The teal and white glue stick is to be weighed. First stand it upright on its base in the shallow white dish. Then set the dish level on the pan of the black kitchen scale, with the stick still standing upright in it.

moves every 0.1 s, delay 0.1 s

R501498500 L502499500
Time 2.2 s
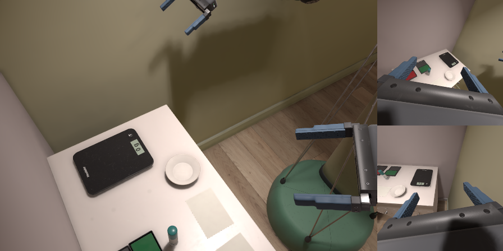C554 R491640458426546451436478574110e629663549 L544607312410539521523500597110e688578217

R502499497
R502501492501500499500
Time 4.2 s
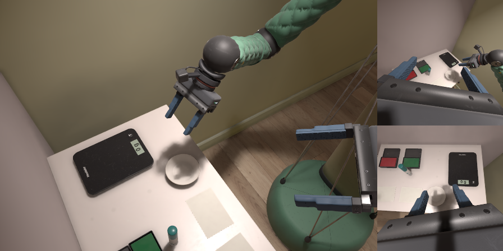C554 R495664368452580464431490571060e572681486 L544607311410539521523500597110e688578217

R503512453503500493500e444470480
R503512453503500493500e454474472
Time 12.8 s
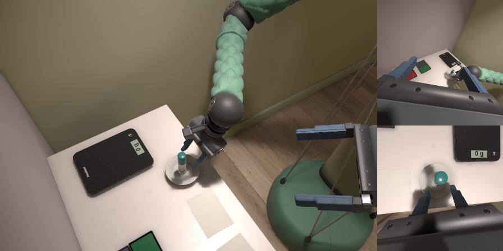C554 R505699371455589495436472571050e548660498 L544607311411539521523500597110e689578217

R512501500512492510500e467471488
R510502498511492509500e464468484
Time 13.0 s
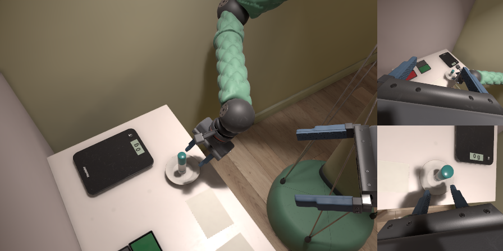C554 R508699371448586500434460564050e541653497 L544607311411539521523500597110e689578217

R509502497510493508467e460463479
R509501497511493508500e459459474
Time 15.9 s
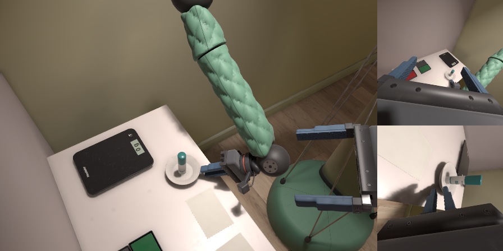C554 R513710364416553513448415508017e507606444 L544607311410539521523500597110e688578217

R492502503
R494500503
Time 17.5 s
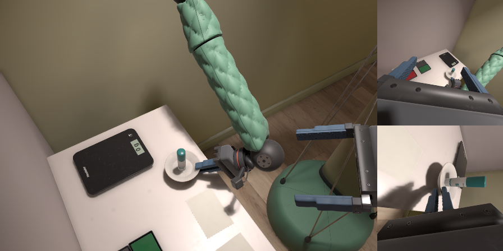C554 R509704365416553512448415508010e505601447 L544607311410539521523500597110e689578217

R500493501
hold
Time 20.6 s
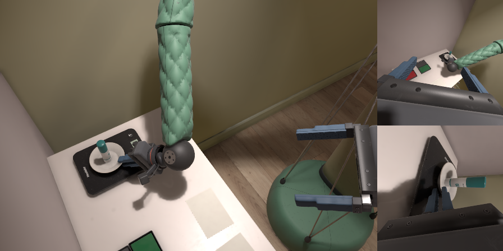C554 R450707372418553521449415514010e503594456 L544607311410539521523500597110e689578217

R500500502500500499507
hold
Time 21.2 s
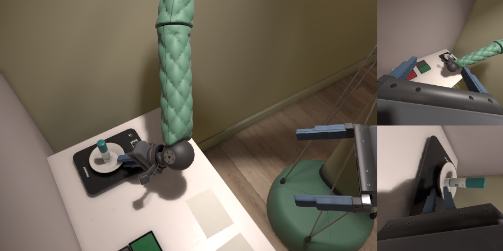C554 R450707372418553522449415513017e503594456 L544607311411539521523500597110e689578217

R517493497
R522487496500500500540
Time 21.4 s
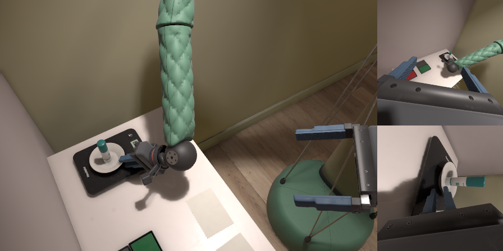C554 R454706371418553521449415513017e503594456 L544607311411539521523500597110e689578217

R526477495500500500540e498490494
R529470494500500500540
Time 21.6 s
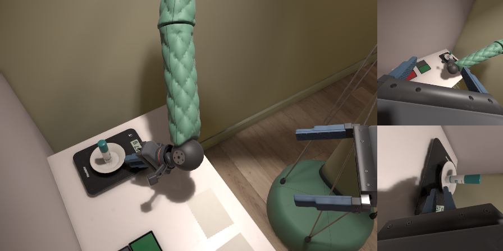C554 R459702370418553521449415513037e502591456 L544607311411539521523500597110e689578217

R527469494500500500523
R522472495 L501499501
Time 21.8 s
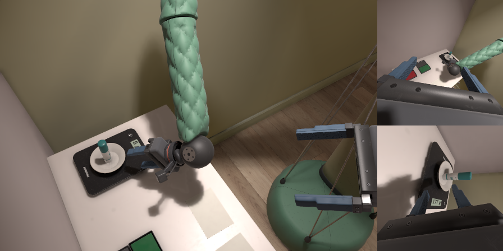C554 R465695368418553521449415513057e502588457 L544606311410539521523500597110e689578217

R515478497
R510487499
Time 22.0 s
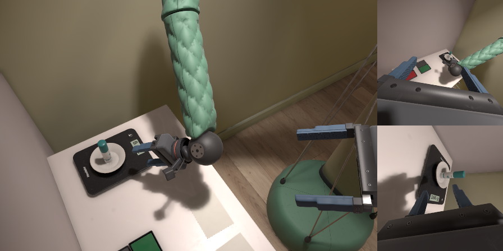C554 R469690367418553521449415513060e501586457 L545606311410539521523500597110e689578217

R505493500
hold
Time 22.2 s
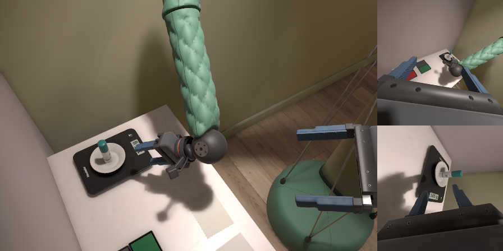C554 R470689367418553521449415513060e501585457 L544607311411539521523500597110e689578217

hold
hold
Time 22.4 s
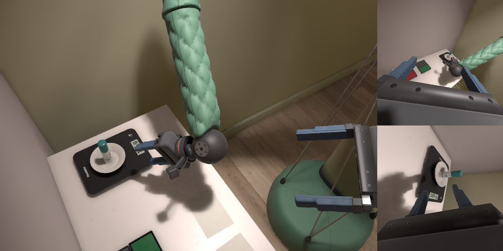C554 R470689367418553521449415513060e501585457 L544607311411539521523500597110e689578217

hold
hold
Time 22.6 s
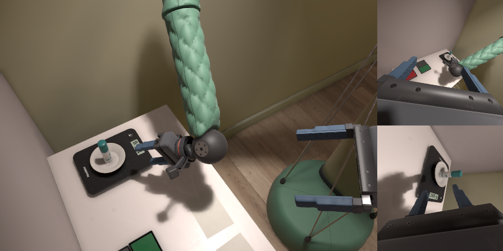C554 R470689367418553521449415513060e501585457 L544607311411539521523500597110e689578217

hold
hold
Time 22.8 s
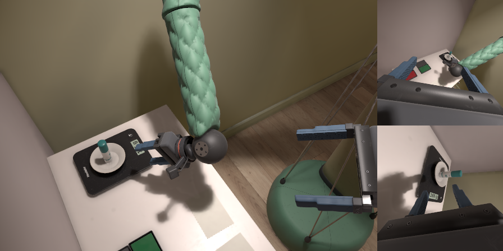C554 R470689367418553521449415513060e501585457 L545607311411539521523500597110e689578217

hold
hold
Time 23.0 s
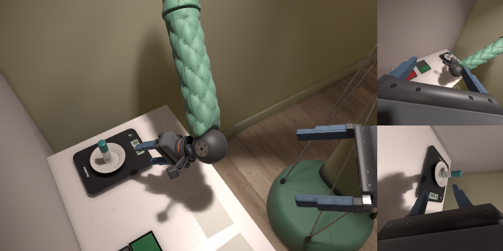C554 R470689367418553521449415513060e501585457 L545607311411539521523500597110e689578217

done
